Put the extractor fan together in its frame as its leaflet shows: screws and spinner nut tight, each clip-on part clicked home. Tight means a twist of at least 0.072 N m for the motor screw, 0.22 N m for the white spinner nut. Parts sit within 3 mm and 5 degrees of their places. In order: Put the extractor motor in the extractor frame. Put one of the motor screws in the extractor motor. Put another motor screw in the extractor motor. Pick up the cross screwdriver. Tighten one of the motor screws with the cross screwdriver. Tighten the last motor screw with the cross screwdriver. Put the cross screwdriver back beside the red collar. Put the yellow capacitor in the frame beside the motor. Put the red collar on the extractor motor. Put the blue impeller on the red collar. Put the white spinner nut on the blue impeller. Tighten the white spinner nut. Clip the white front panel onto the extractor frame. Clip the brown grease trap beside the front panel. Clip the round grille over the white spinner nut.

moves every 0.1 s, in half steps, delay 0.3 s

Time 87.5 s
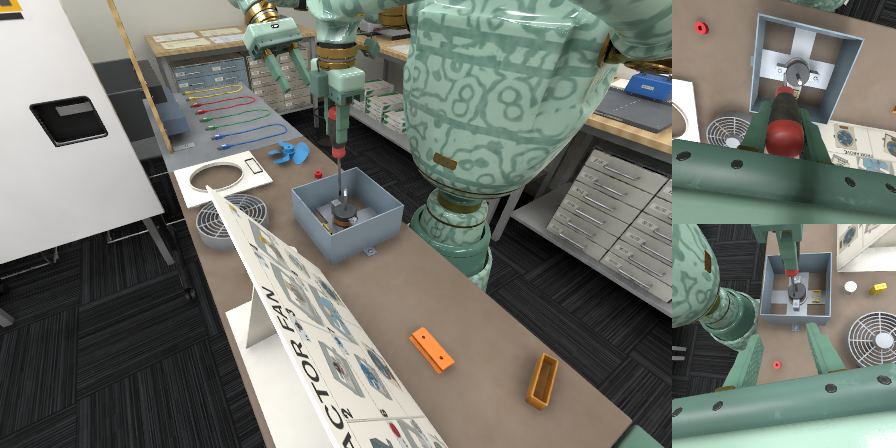C542 R481558420546576454429500429050e478524514 L502571390500600500556500417029e552499341

L525500492502388499500e510510477
L524500495502388499500
L523498499500388500500
L522500502500388500500
L518500501502388499500
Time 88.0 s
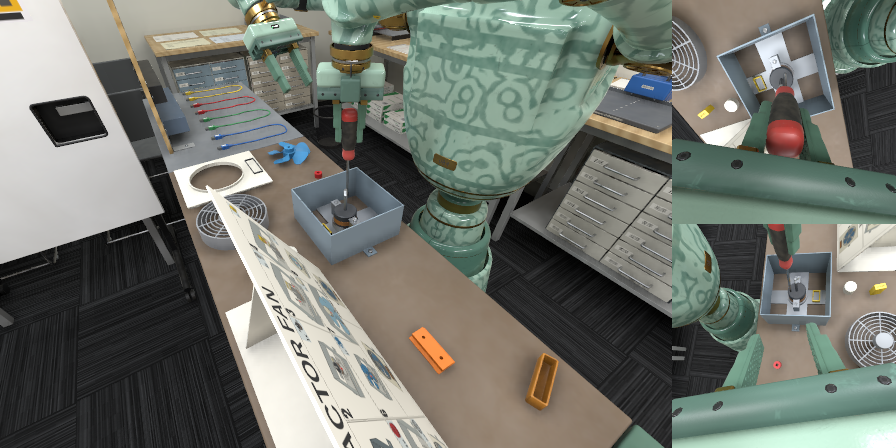C542 R481558420546576454429500429050e478524514 L508571387500600500600500504029e555500335

L515500500502388499500
L514500499502388499500
L510500498500386500500
L506500498500386500500
L501500497502388499500
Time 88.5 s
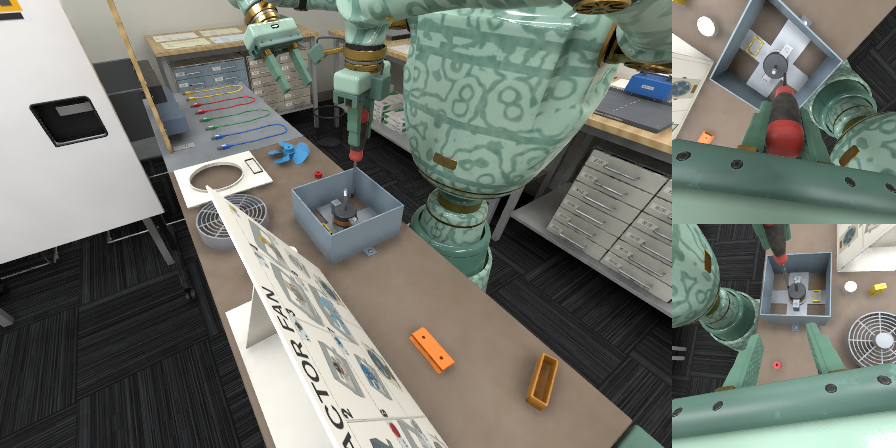C542 R481558420546576455429500429050e478524514 L513571387500600501550500587029e557502331

L497500497502388499500
L495500493502388499500
L493500492500388500500e498522494
L492500490500388500500
L491500488500386500500
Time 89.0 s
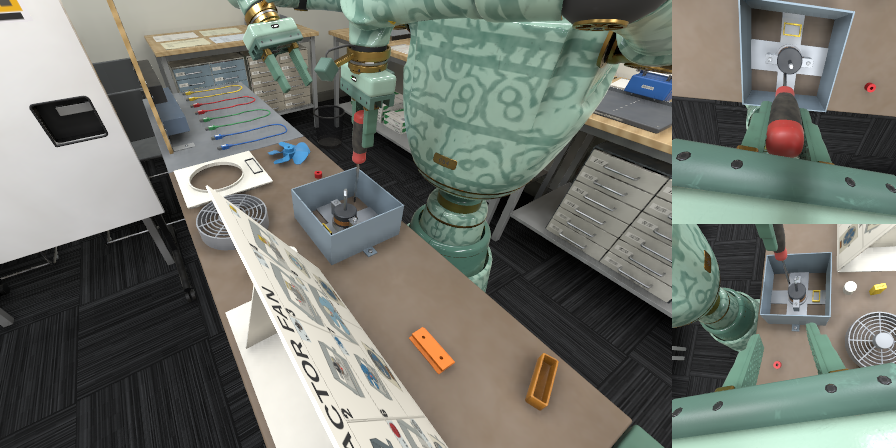C542 R481558420546576455429500429050e478524514 L514571386500600501452499588029e557505329

L492500486502386499500
L491500482502388499500
L491500478502388499500
L492500475500392500500
L494502474500400500500
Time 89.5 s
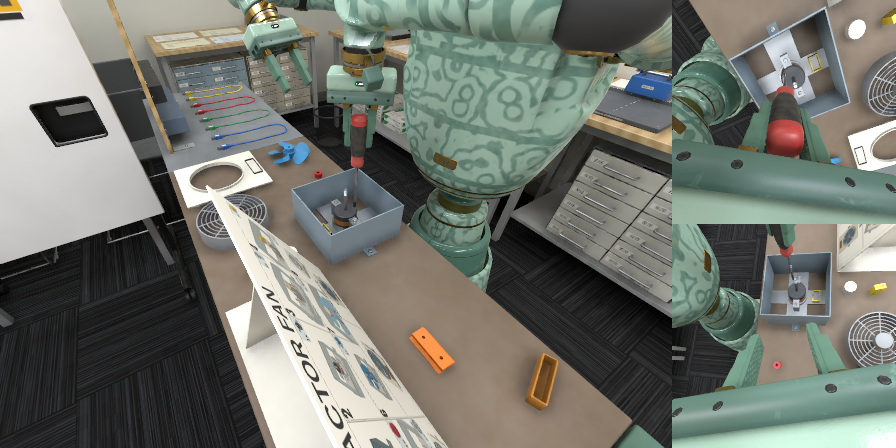C542 R481558420546576454429500429050e478524514 L511571383499600500400499505029e557510327

L498500484500438500500
L500498494500476500500
hold
hold
L503510501
